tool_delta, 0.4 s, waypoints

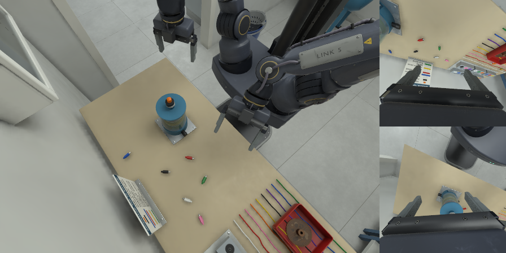R -57 464 476, 0 100 -1, 92 0 -40, 110. L 126 540 192, -33 77 -55, 86 1 -51, 110. Base. Camera 746, -3 92 39, 100 3 0

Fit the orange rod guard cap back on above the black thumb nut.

R521495500500501500500 L500500500
